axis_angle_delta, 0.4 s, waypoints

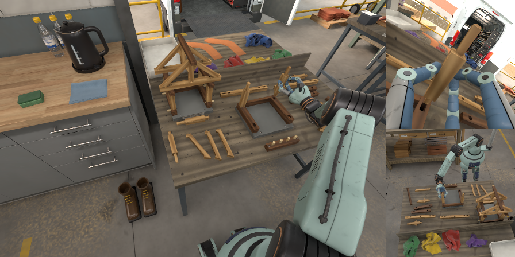R 608 -474 954, 100 6 0, 6 -100 0, 17, tips 0 -26 147, 6 11 142, -6 10 142. Base. Head -17 53. Camera 43 188 1526, 58 -18 -80, -30 -96 0

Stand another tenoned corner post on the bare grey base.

position: 0.0 0.0 -0.8; rotation: 0.23 0.50 -0.84 0.5; gripper: 0.3; thumb: 0.0 2.3 -1.0; index: -1.1 -1.3 -0.9; middle: 1.0 -1.4 -0.9
base: 0.0 0.0 0.0
head: 0.1 0.0
